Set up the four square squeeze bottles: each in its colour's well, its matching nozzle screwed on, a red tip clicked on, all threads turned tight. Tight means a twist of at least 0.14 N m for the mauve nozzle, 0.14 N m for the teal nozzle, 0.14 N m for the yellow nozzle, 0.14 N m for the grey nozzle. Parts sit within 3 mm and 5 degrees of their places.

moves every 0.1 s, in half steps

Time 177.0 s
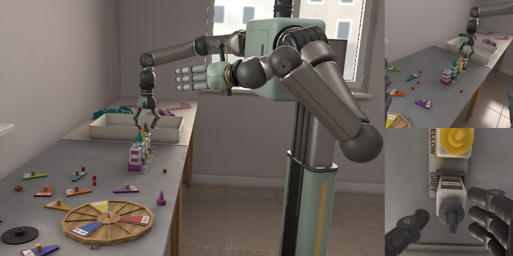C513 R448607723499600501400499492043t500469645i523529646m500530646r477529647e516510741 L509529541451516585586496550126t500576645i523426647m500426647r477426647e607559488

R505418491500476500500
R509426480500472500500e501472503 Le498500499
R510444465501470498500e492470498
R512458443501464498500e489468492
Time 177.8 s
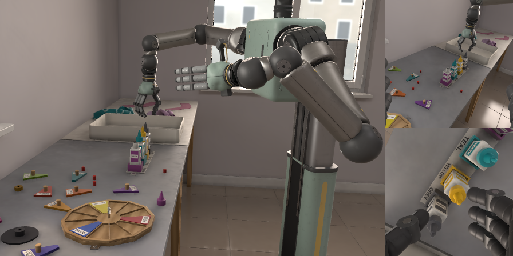C513 R453586699498600501424499436043t500469645i523529646m500530646r477529647e512496738 L509529541451516585586496550126t500576645i523426647m500426647r477426647e607559488

R528514388501422498500e450482457
R528520390500420500500e446490448
R526524389498418499500
R527528392498416499500
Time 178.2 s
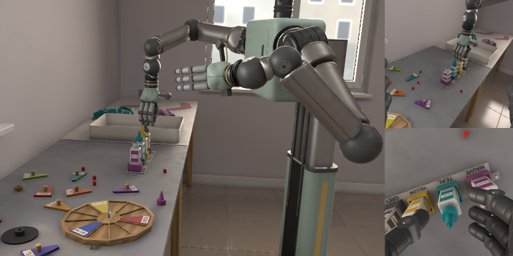C513 R458591674499600501475501403043t500469645i523529646m500530646r477529647e501493727 L509529541451516585586496550126t500576645i523426647m500426647r477426647e607559488

R526530393498414499500
R527532392498414499500
R526534393500412500500
R524534392500412500500
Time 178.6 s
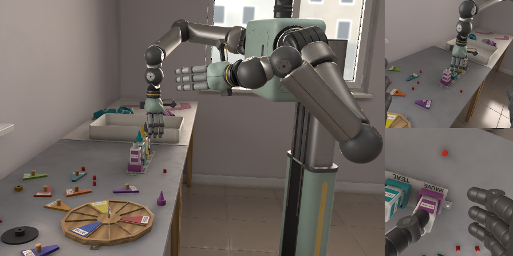C513 R463598649499600501541502409043t500469645i523529646m500530646r477529647e488495710 L509529541451516585586496550126t500576645i523426647m500426647r477426647e607559488

R523534394498414499500
R525536395498414499500
R525534395498416499500e468514392
R525534395499420502500e475512386
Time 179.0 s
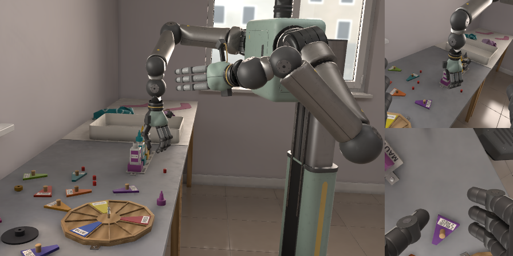C513 R468607625500600501588501453043t500469645i523529646m500530646r477529647e479498688 L509529540451516585586496550126t500576645i523426647m500426647r477426647e607559488

R524536397499422502500e483514389
R524536397498424499500e492514384
R523536394498428499500e500520386
R525536395500434500500e508524384
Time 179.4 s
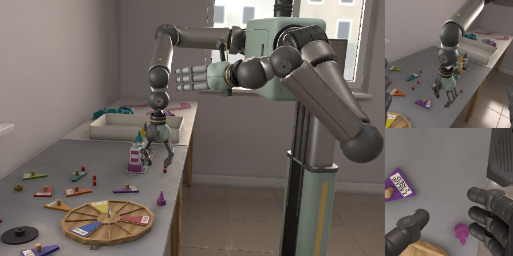C513 R473615601499600501600501509043t500469645i523529646m500530646r477529647e476501662 L509529540451516585586496551126t500576645i523426647m500426647r477426647e607559488

R524534397499438502500e518524387
R520528408497450501500e521518402
R517526425498460499500e525520420
R513516450500474500500
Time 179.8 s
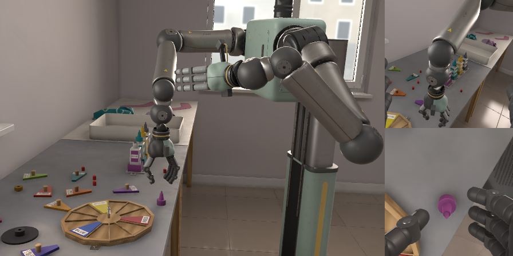C513 R477622580500600501588500547043t500469645i523529646m500530646r477529647e481506640 L509529540451516586586496550126t500576645i523426647m500426647r477426647e607559488

R508508473499486502500
R503504490
hold
hold
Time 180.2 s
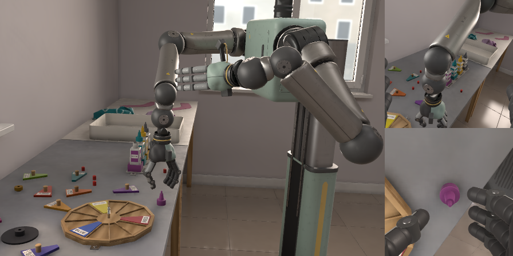C513 R478624576499600501585500552043t500469645i523529646m500530646r477529647e482507636 L509529540451516585586496550126t500576645i523426647m500426647r477426647e607559488

hold
hold
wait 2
R500498504
hold
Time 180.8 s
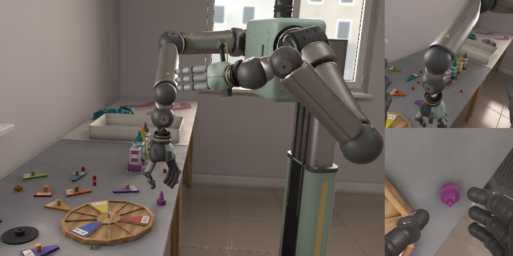C513 R478624576499600501585501552043t500469645i523529646m500530646r477529647e482507636 L509529540451516585586496550126t500576645i523426647m500426647r477426647e607559488

hold
hold
R504522502500498500500
R505544503
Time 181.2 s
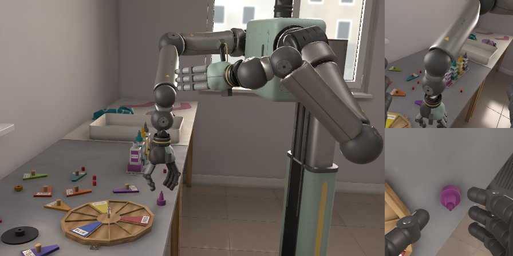C513 R478627576499600501585500553043t500469645i523529646m500530646r477529647e482509636 L509529540451516585586496550126t500576645i523426647m500426647r477426647e607559488

R505554503
R503554504498500499500
R504542502e507542499
R501524503e504536505
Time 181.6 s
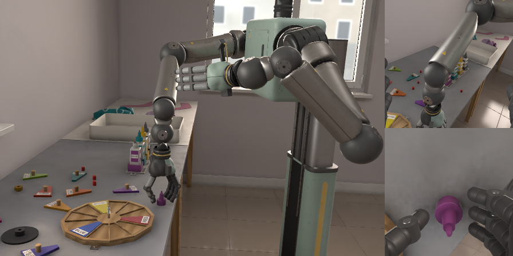C513 R478637576500600500585500553043t500469645i523529646m500530646r477529647e484518634 L509529540451516585586496551126t500576645i523426647m500426647r477426647e607559488

R501510503499500502500
hold
hold
hold
Rt500503500i500497500m500497500r500496500
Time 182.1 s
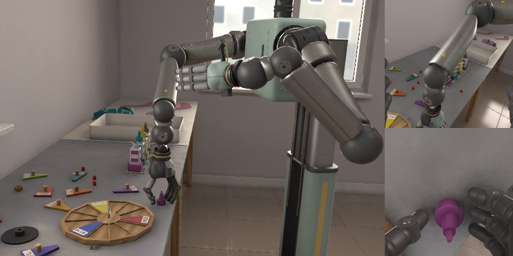C513 R478638576499600500585501553043t500469645i523529646m500530646r477529647e484520635 L509529540451516586586496550126t500576645i523426647m500426647r477426647e607559488

R504498502t500506500i500494500m500493500r500493500
Rt500510500i500491500m500490500r500490500
Rt500510500i500496500m500495500r500495500
Rt500504500i500496500m500495500r500495500
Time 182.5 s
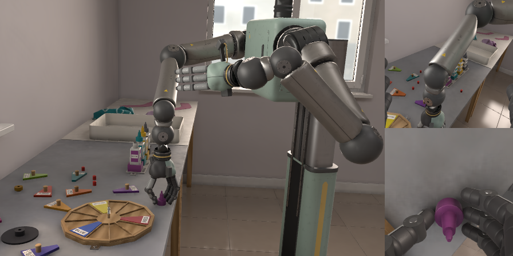C513 R478638576499600500585501553029t500476645i523522646m500523647r477521647e484520635 L509529540451516585586496550126t500576645i523426647m500426647r477426647e607559488

Rt500499500i500501500m500499500r500499500
Rt500514495i500493498m500490497r500492497
Rt500529486i500485495m500482494r500484494
Rt500538477i500479492m500476490r500479491
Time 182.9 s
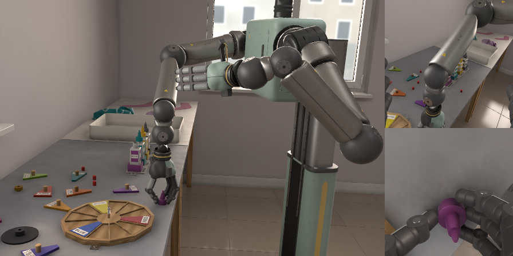C513 R478638576499600500585501553025t500483642i523513643m500526647r477511643e484520635 L509529540451516585586496550126t500576645i523426647m500426647r477426647e607559488

Rt500533481i500485494m500473490r500485494
Rt500526486i500491497m500463485r500492497
Rt500516493i500499501m500467490r500503503
R501488503t500508498i500503503m500469491r500503503
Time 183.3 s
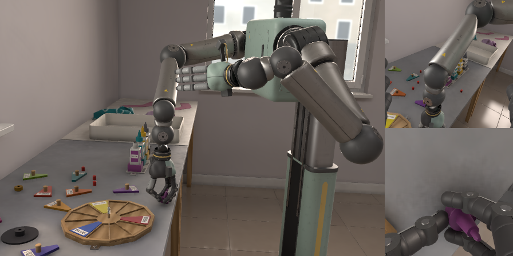C513 R478638576499600500585501553024t500492639i523502640m500533649r477502641e484520635 L509529540451516585586496550126t500576645i523426647m500426647r477426647e607559488

R501466503t500504500i500506503m500472492r500505503
R499436506500492500500t500501501i500508503m500475493r500506502
R496406516500478500500t500498502i500509503m500479495r500508503
R489392533500468500500t500497501i500510504m500482496r500508503
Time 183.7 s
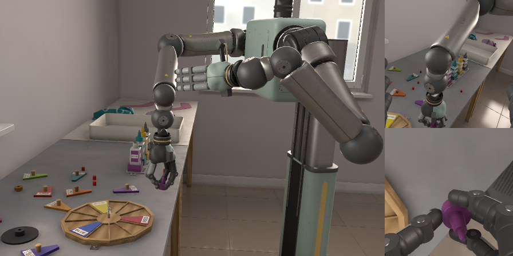C513 R477622578499600500578501562026t500484644i523510643m500528648r477507643e481510639 L509529540451516586586496550126t500576645i523426647m500426647r477426647e607559488

R480396553501462498500t500498501i500508503m500485497r500507503
R472410573501458498500t500499500m500488497
R464424587501454498500m500490498r500505502
R462436595501450498500t500502499r500503501e498430580
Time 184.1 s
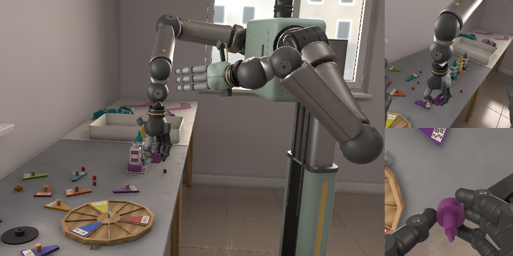C513 R471603595499600500553500585028t500478645i523516646m500523647r477514646e478492654 L509529540451516586586496550126t500576645i523426647m500426647r477426647e607559488

R459446601500448500500t500505498m500489497r500501500e504434582
R457456604500448500500t500509497i500498499m500488496r500498499
R456464606498448499500t500511496i500497499m500488496r500497499e508474595
R457468609499448497500t500513496i500496499m500487496r500496499e509500605
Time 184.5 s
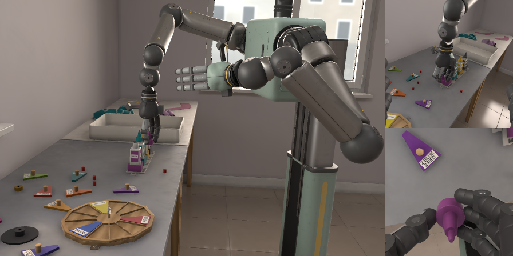C513 R461594618499600500516500599026t500479645i523515645m500523647r477513645e480480675 L509529540451516586586496550126t500576645i523426647m500426647r477426647e607559488

R456474611500448500500t500514496m500486496r500497499e514504596
R455480610500448500500t500512496i500498499m500485495e519508592
R455484610500450500500m500486496e520516586
R456494608502454501500t500507498i500501500m500487496r500501500e522518578
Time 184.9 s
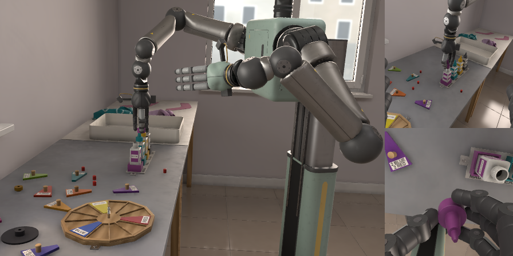C513 R451590642500600500478500598026t500481644i523512644m500524648r477511645e484482697 L509529540451516585586496550126t500576645i523426647m500426647r477426647e607559488

R457508604502458501500t500505499i500502501m500488497e519528565
R467524587500466500500t500503499i500503501r500502501e515532549
R476536562500474500500m500489497r500502501e506528526
R485540535502480501500t500503499i500502501r500502501
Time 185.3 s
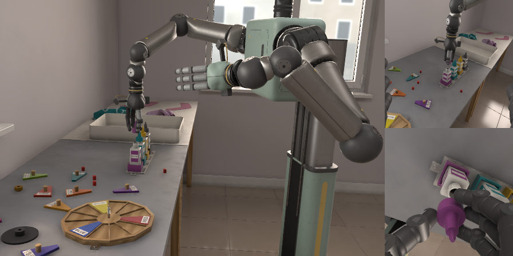C513 R444595658500600500458500591027t500479645i523514645m500524648r477512645e488488708 L509529541451516585586496551126t500576645i523426647m500426647r477426647e607559488

R494542520502486501500
R499536506499492502500t500506498m500488496
R503528504499496502500t500507498i500499500r500499500
R504516502t500508498
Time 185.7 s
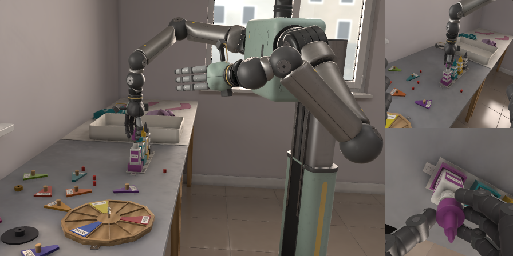C513 R443603661500600500451499587027t500478645i523515646m500523647r477513646e487492708 L509529540451516585586496550126t500576645i523426647m500426647r477426647e607559488

R502506501m500488497
Rm500489497
hold
Rt500505498i500501500m500490497r500501500
Rt500504499m500491498r500502500
Rt500503499i500502500m500492498
Rt500505499i500501500m500491498
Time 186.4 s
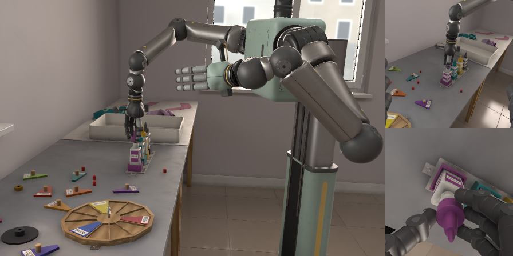C513 R443604661499600500451499587027t500478645i523515646m500523647r477513646e487493708 L509529540451516585586496550126t500576645i523426647m500426647r477426647e607559488

R503498499t500507498i500499500m500489497r500499500
Rt500510497i500498500m500488497
Ri500498499r500498499
Rt500509497
